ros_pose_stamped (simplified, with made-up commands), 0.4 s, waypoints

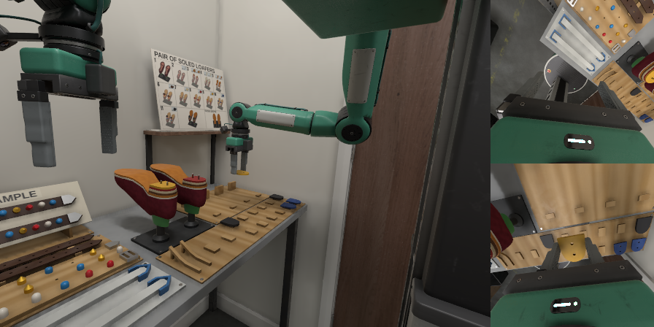R 471 -376 170, 1 0 -100, 1 -100 0, 50. L 340 193 301, 0 0 -100, 50 -86 0, 110. Base. Camera -37 343 353, 55 -82 -18, -83 -56 5
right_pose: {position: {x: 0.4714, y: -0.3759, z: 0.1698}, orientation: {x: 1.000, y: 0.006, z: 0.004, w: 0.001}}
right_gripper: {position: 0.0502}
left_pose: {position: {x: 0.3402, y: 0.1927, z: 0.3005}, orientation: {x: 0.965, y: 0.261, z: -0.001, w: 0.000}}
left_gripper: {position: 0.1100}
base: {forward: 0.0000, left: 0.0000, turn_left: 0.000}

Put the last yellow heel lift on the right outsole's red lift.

right_pose: {position: {x: 0.4930, y: -0.2649, z: 0.2129}, orientation: {x: 1.000, y: 0.006, z: 0.003, w: -0.001}}
right_gripper: {position: 0.0403}
left_pose: {position: {x: 0.3400, y: 0.1927, z: 0.3006}, orientation: {x: 0.965, y: 0.260, z: -0.001, w: 0.001}}
base: {forward: 0.0001, left: 0.0001, turn_left: 0.000}
